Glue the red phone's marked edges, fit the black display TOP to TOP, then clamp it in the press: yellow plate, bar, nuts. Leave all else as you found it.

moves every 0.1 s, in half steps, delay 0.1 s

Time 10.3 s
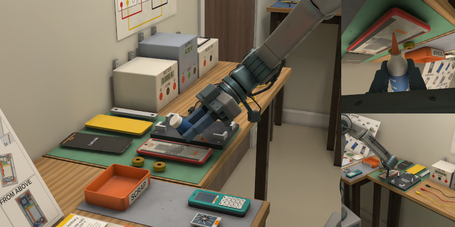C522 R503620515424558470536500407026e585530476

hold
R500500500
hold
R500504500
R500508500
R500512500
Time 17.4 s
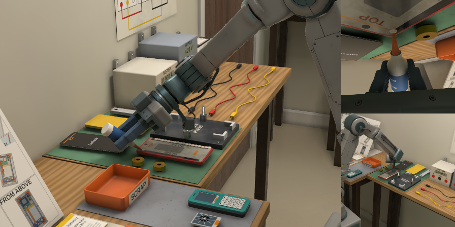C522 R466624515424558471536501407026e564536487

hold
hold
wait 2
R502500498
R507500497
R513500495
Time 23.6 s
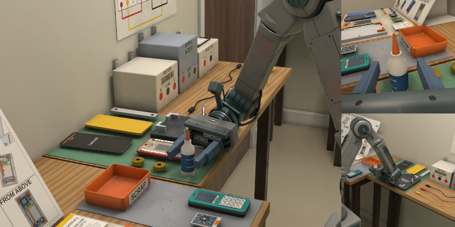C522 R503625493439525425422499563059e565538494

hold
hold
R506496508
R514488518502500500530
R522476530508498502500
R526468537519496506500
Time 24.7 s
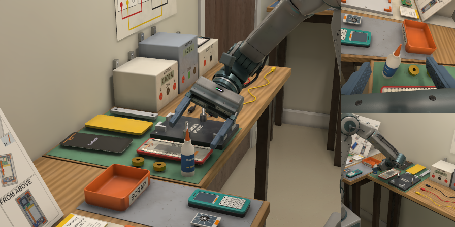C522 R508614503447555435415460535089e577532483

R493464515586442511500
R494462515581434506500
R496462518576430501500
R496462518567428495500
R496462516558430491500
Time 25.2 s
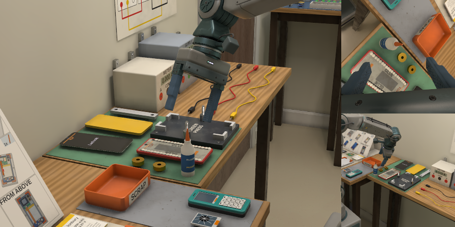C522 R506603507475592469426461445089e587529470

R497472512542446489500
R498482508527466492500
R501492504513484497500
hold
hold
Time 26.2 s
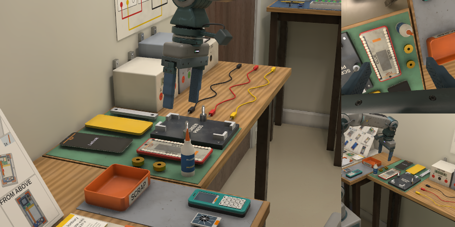C522 R499602512488598487447482417089e580530473

R404560550510484494500
R400562553512484494500
R400562553512484494500
R400562551512482494500
R400562551510482494500
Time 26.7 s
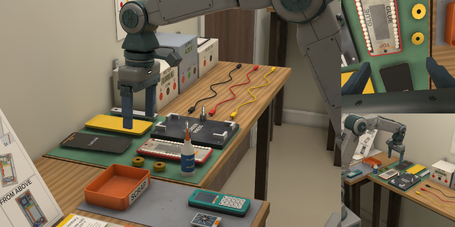C522 R477616524495600494458492409089e558538484

R407556546510484494500
R430544537507488495500
R456526523504492499500
R479510512504496501500
hold
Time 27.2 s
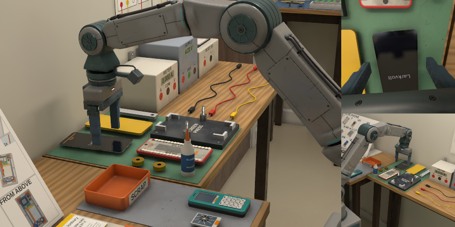C522 R458628533499600499469499405089e537554493

hold
hold
hold
hold
R500506500
R500512500
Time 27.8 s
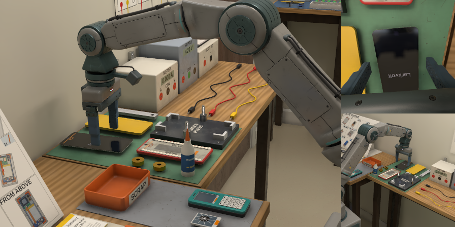C522 R458628533499600500469500405089e536554493

R502518500
R502520500
R500518502
R500512502
R500506500
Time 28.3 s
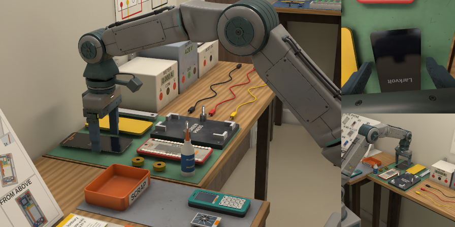C522 R458632533499600500469500405089e535555494

hold
hold
R500500500500500500460
R500500500500500500460
R500500500500500500460
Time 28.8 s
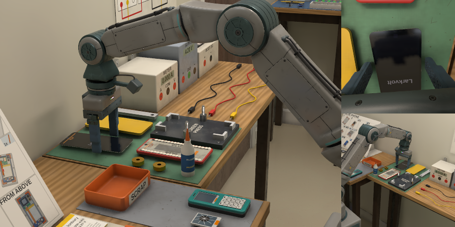C522 R458633533499600500469500405074e535555494

R500500500500500500490
R500500500500500500490
R500500500500500500490
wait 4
R507490497
R516480493500502500500
R539474484500504500500
R561476475500504500500
R586484464500504500500
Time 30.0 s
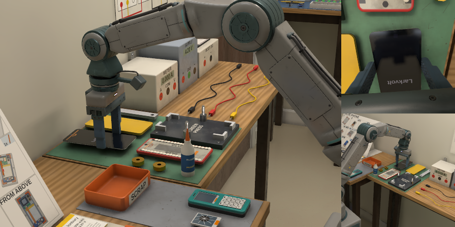C522 R462630532499600500468500405074e539552492

R602492458500506500500
R609498455500506500500
R609498455498506500500
R604500458498506498500
R595500460500506498500
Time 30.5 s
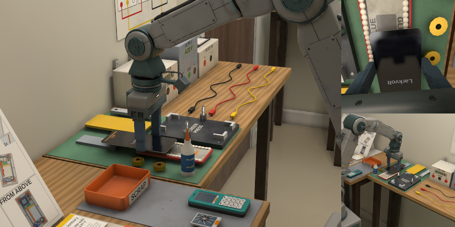C522 R487628521498600500463500407074e560537482

R570500471500504498500
R545498482
R520500492498502500500
hold
hold
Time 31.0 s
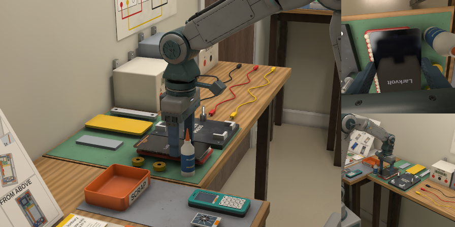C522 R503628515499600500460500408074e573531475

hold
R501500504
R504502509
R506506512
R505510513
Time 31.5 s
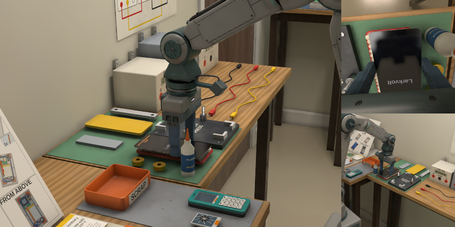C522 R504628516499600500460500408074e573532476

R504510509
R501506504
R500502500
hold
hold
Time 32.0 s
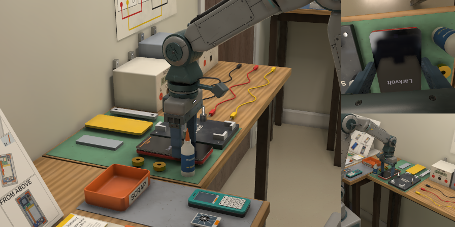C522 R504630517499600500460500408074e572532476

R500500500
R500504500
R500506500
R500508500
R500508500
hold
R500500500
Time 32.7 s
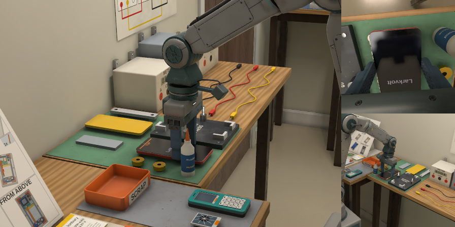C522 R504631517499600500460500409074e572532477

hold
hold
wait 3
R500500500500500500510
R500500500500500500508
hold
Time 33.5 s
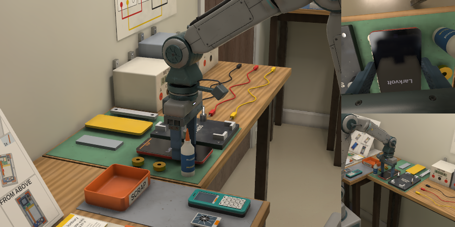C522 R504631517499600500460500408081e572532477

hold
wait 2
R500504500
R500506500
R500506500
hold
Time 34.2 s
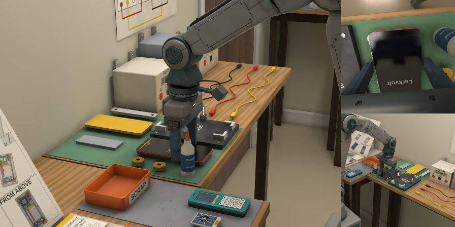C522 R504632517499600500460500408082e572532477

hold
R502500500500500500460
R502500500500500500460
R500498500500500500460
R500498500500500500490
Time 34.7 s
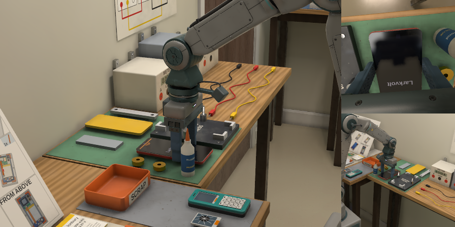C522 R504632517499600500460500408074e572532477

R500500500500500500490
R500500500500500500490
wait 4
R500486500
R500468500
R503444507
R509428516
R519432541
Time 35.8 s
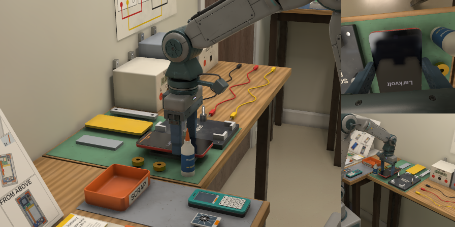C522 R504626518499600500460500408074e574531476

R528446564
R538464587
R542474596
R541492591
R535512578
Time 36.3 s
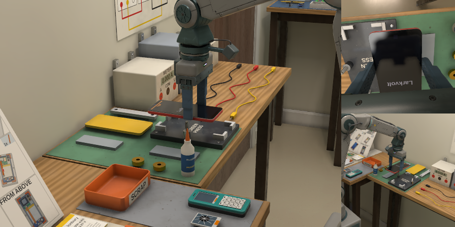C522 R512613535499600500460500408074e576531478

R523540552
R512560527
R504556509
R502538502
R500520500
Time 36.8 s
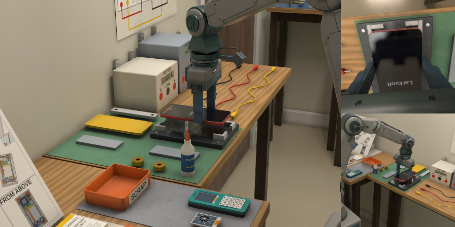C522 R518623547500600500460500408074e572533485

hold
hold
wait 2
R500500500
R500504500
R500510500
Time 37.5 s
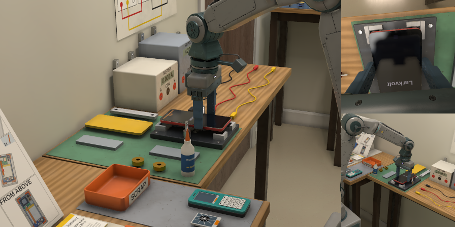C522 R518626547499600500460500408074e571534485

R500512500
R500510500
R500510500
R500510500
R500510500
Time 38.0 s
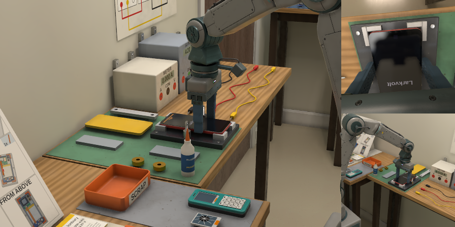C522 R518629547499600500460500408074e570534486

R500508500
hold
hold
R500502500500500500510
hold
